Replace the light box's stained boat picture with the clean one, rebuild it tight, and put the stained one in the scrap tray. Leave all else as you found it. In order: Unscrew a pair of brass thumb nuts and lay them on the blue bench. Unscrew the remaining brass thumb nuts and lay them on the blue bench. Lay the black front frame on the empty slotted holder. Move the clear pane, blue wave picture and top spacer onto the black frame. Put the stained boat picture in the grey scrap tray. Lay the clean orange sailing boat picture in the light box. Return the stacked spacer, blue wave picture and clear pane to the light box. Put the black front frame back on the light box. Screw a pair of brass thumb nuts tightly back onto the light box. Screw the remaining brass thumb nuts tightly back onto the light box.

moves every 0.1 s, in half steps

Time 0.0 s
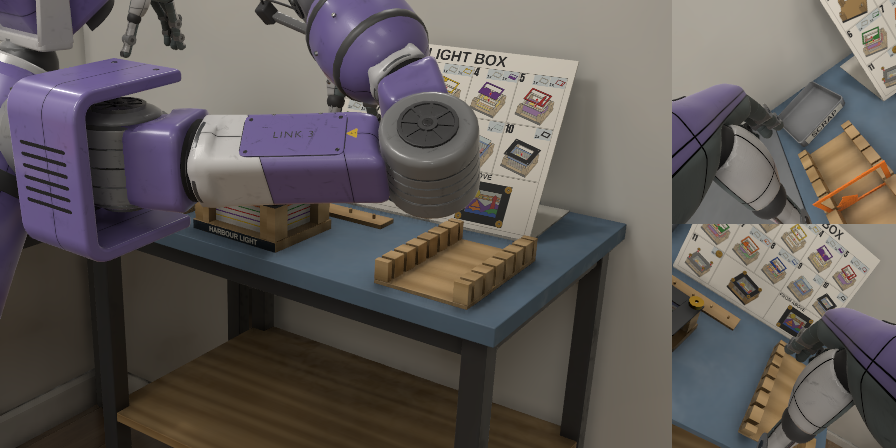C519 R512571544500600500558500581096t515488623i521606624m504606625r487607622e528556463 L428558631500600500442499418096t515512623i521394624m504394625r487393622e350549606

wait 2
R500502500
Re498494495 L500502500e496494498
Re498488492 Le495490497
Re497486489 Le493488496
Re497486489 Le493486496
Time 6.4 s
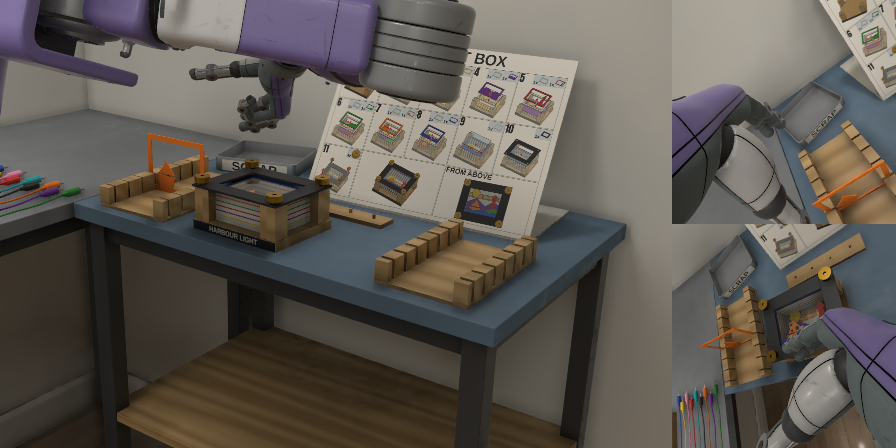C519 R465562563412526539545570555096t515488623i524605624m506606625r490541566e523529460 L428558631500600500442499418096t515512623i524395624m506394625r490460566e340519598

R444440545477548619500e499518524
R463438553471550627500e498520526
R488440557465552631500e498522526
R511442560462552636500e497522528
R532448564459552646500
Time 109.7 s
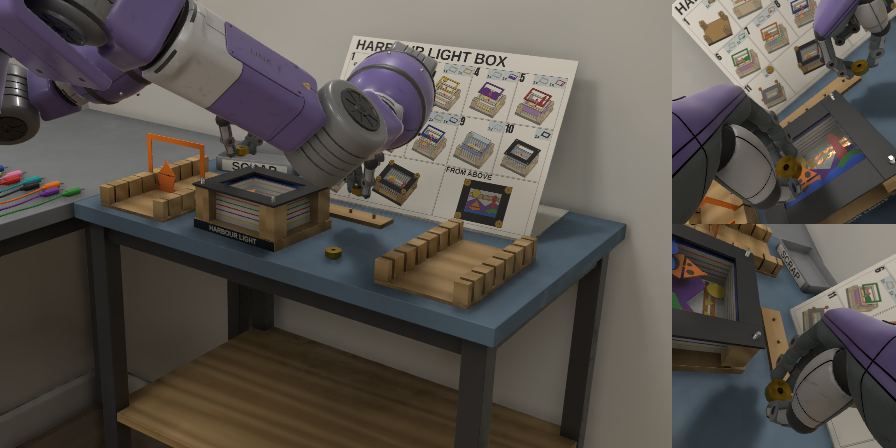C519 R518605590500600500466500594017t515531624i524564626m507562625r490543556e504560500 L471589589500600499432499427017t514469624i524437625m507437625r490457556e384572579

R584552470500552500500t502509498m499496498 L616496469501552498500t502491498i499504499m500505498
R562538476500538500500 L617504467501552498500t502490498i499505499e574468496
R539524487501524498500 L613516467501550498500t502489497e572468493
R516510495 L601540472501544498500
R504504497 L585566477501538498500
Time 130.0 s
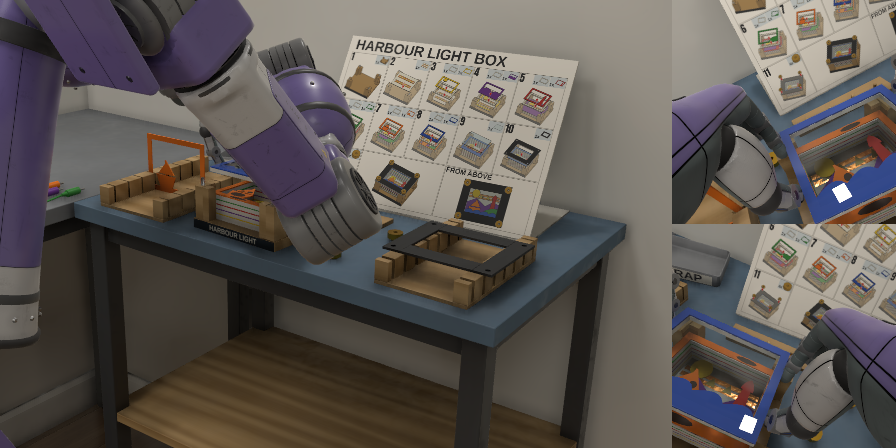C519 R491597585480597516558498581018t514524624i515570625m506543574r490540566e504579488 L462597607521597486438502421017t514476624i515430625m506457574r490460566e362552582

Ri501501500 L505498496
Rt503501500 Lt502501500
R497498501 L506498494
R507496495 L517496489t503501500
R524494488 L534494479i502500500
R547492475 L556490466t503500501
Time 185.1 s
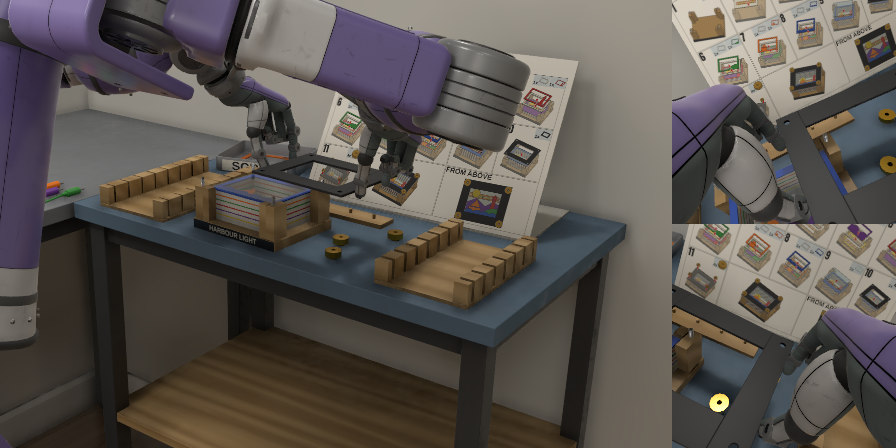C519 R517595569480597515557499582032t515514625i515580626m506543574r490540566e537542468 L480595597522597486439502421032t515486624i515421626m506456574r490460566e381558582

R404510549 L415512545
R404512549500500500500t501500500 L417512546
R410512545i502499500e467524571 L423510543498504499500t503500501i502500500
R426508538e472516557 L439508533
R447504528e478512542 L457506522
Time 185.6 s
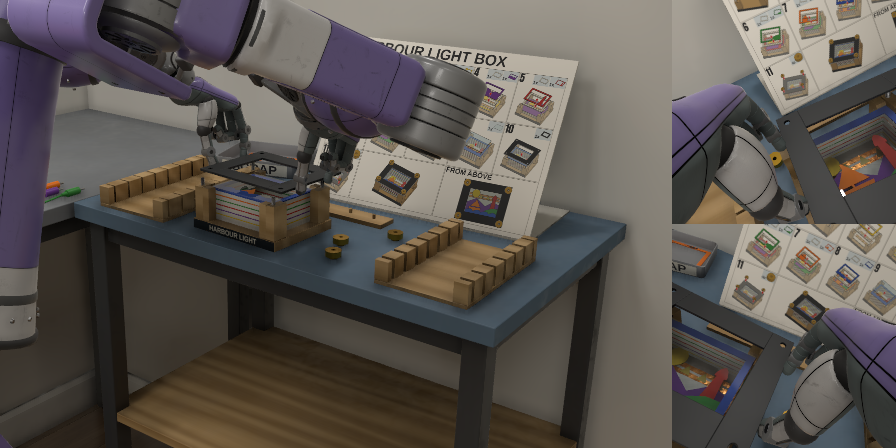C519 R497598580481597515558499581032t516514625i515579626m506543574r490540566e530549485 L460598609521597485438502422032t515486625i515421625m506456574r490460566e362552581

R469504515501498503500t500500499e486508522 L479502509
R486500506 Li501500500
Ri502499500 Lt503500500
Lt503499499
Rt500500501
R495500502 L503502495
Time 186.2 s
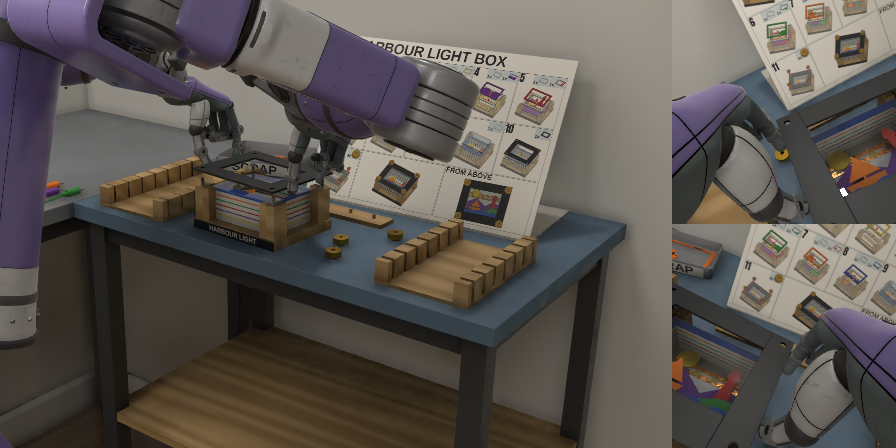C519 R495599581480597515558499581032t515514624i515580625m506543574r490540566e529550488 L458598610521597485437502422032t515486624i515421625m506456574r490460566e359551580

R496508503502496501500 L503510490500498500500i501499500
R496516503502494501500 L502516488500496500500
R497518501 L503518490
R495516502500496500500 L505516496
R495516502 L505516496
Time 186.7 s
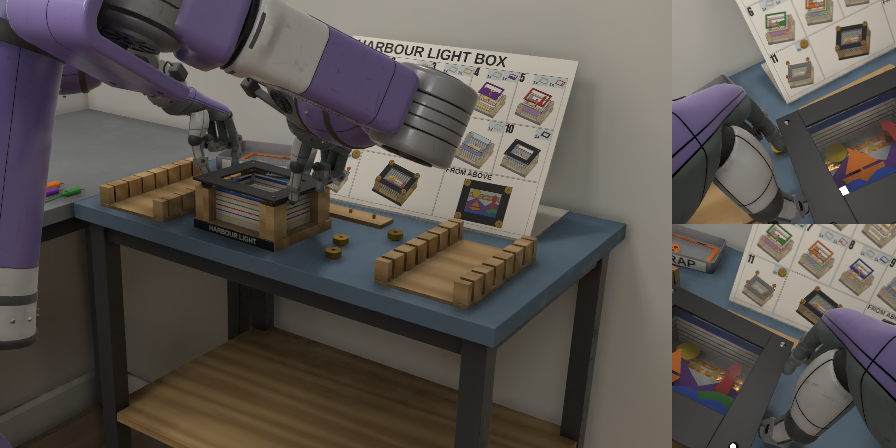C519 R495603581480597515557499582032t515514625i515580625m506543574r490540566e528552487 L458602609521597486439502421032t515486624i515421625m506456574r490460566e359553579

R495514502t500498500i502500500 L504514497t503501500i500497500
R499508497i502501500 L500508500t503502500
R503496495 L496496503t503502501
R505476496 L494476503i501497500
R506460497 L494460503
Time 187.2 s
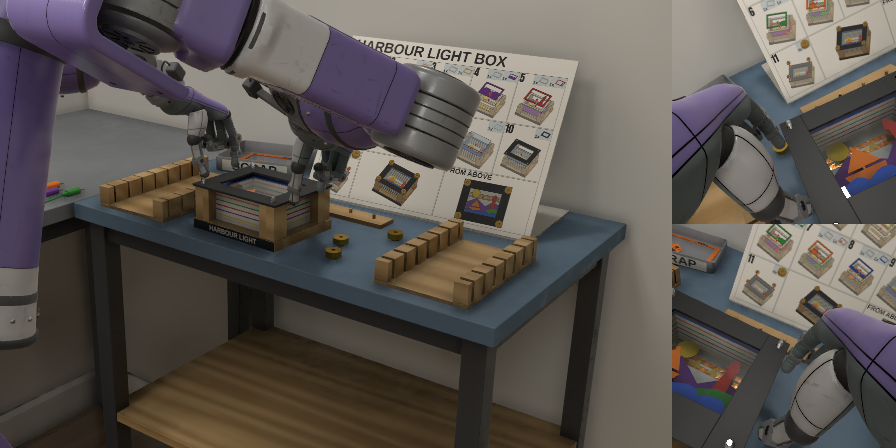C519 R496601580480597515556499583035t515513625i517581625m506543574r490540566e529552486 L457600610521597486439502421036t518488625i516417625m506456574r490460566e358553579

R504452497i499500500e512474502 L496452503t499500500i500501500e493474510
R501460498i498500500e512476504 L499460502
R500476500 L499476502t497500499
hold
L500498500t499500500
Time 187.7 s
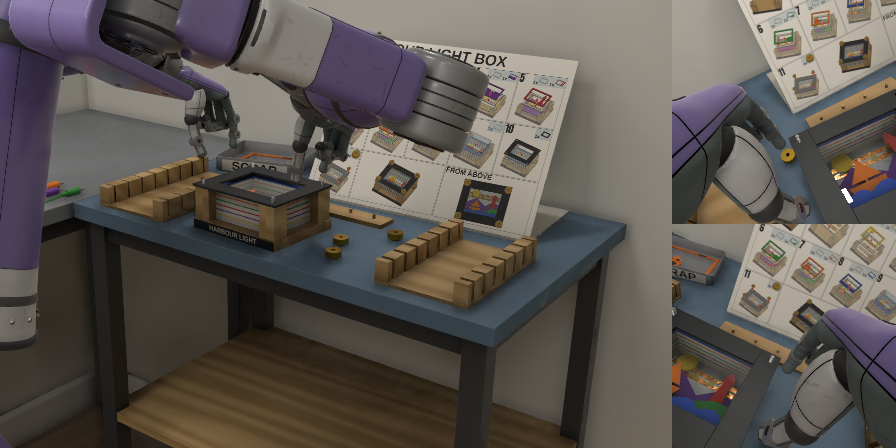C519 R496594580480597515556499583035t515512625i515581625m506543574r490540566e531547486 L457594610521597486439502421035t515488624i515419625m506456574r490460566e357549581

R500500500
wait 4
L501500498
Lt500504500i501495501m499500506
Lt500512501i503486502m498492528
Lt500519500i505481500m499465546
Lt500520498i506483498m500441542
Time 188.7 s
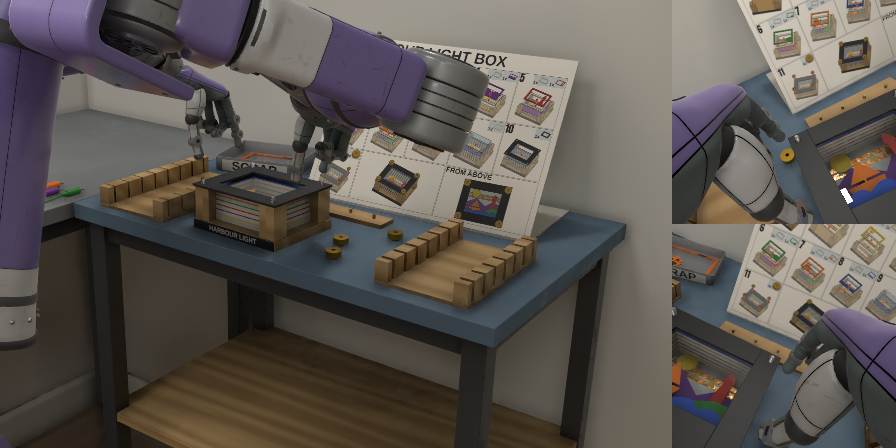C519 R496594580480597515556499583035t515512625i515581625m506543574r490540566e531547486 L457594610521597486439502421057t515499626i518404627m505449603r490460566e357549581

Li506490497m500453523
Lm502471504
Lm501487500
hold
hold
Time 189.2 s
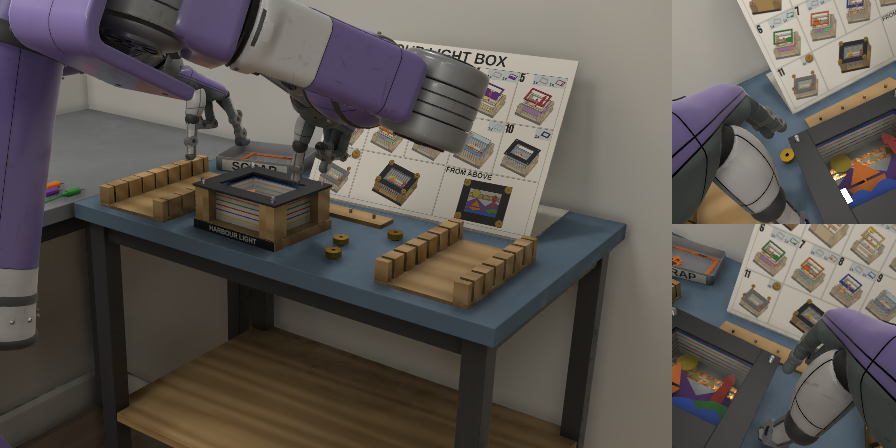C519 R496594580480597515556499583035t515512625i515581625m506543574r490540566e531547486 L457594610521597486439502421096t515512623i524398626m506395625r490460566e357549581

Rt500499500i500502501
Rt500494500i502508501m499501511
Rt500486501i505514501m498512533
Rt500479499i506520498m499542547
Rt500481498i506514499m501555539
Ri504510498m502550518
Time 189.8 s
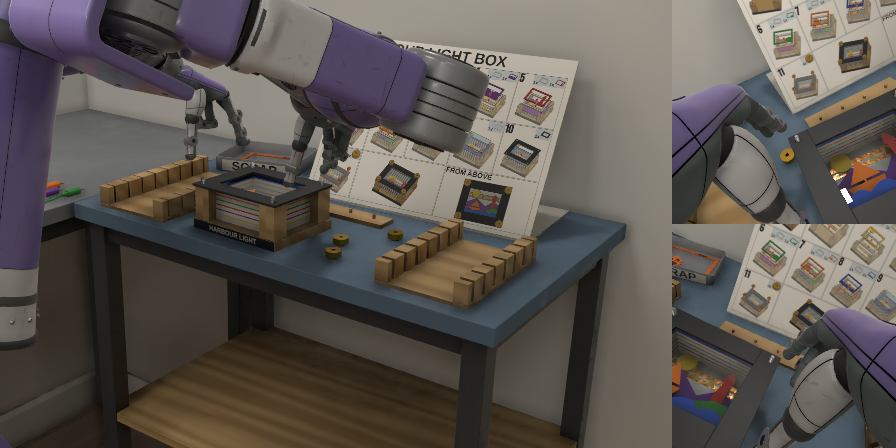C519 R496594580480597515556499583082t515492624i521601625m505578623r490540566e531547486 L457594610521597486439502421096t515512623i524399626m506394626r490460566e357549581

Rm502528503
hold
Rm500504499
hold
hold
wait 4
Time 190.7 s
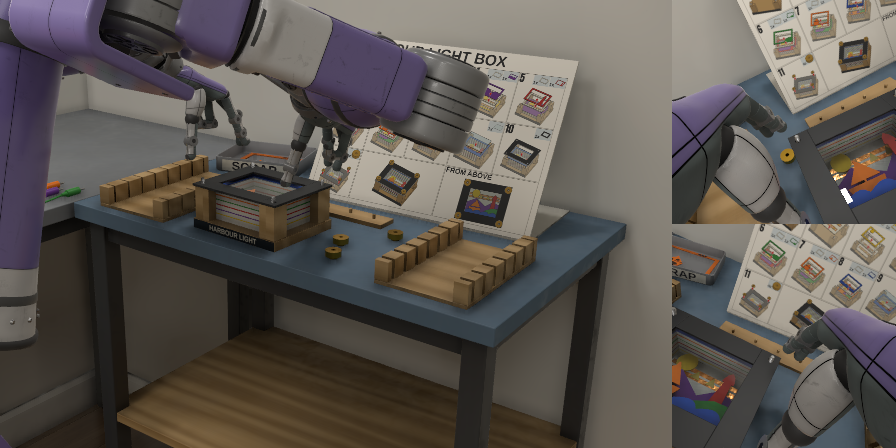C519 R496594580480597515556499583096t515488623i523605624m506606625r490540566e531547486 L457594610521597486439502421096t515512623i524399626m506394626r490460566e357549581

R514494503499492497500t500509501i501493501m500495500 L510490494t500491502i500502500m500504500
R533490506498480492500t500515501i501488501m500490500 L526478485503502504500t500485502i500507500m500510500
R561486512496464486500t500516501i500486500m500488500 L559472466505504507500t500484501i500508499m500511500
R582492516493450483500t500513500i500489500m500488500 L586476448509506509500t500489500m500511500
R593520517494446481500t500513500i500489500m500488500 L603486437510508512500t500491500i500507499m500512500e611518516
